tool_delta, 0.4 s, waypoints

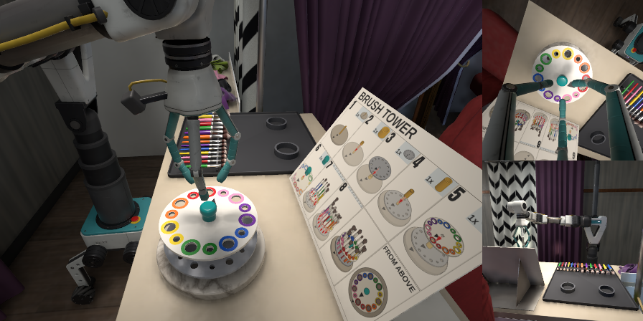R -63 288 360, 2 100 3, -5 -3 100, 45, tips 0 -30 199, 25 15 199, -25 14 199. Base. Camera 466, 0 56 83, 100 0 0

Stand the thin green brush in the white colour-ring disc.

R499500491500500500501t500500500i500500500m500500500 B500500500
